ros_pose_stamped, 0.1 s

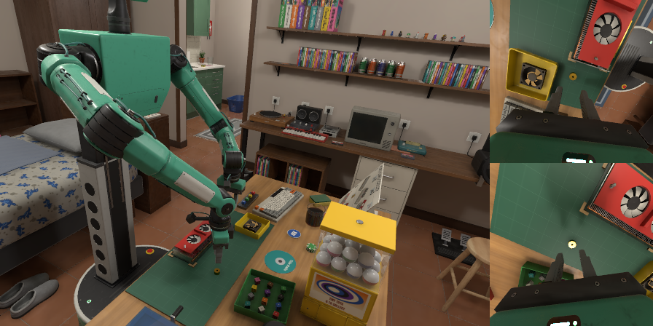R 598 -158 89, 0 0 -100, -61 79 0, 32. L 489 115 102, 0 0 -100, -99 -13 0, 36. Camera 963 -807 773, -38 83 -41, 89 45 8
right_pose: {position: {x: 0.5985, y: -0.1580, z: 0.0889}, orientation: {x: -0.323, y: 0.946, z: 0.001, w: 0.000}}
right_gripper: {position: 0.0317}
left_pose: {position: {x: 0.4888, y: 0.1151, z: 0.1022}, orientation: {x: -0.751, y: 0.660, z: -0.002, w: 0.001}}
left_gripper: {position: 0.0357}

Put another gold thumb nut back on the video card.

right_pose: {position: {x: 0.5984, y: -0.1581, z: 0.0884}, orientation: {x: -0.323, y: 0.946, z: 0.001, w: 0.000}}
left_pose: {position: {x: 0.4883, y: 0.1030, z: 0.0918}, orientation: {x: -0.782, y: 0.623, z: -0.002, w: 0.001}}
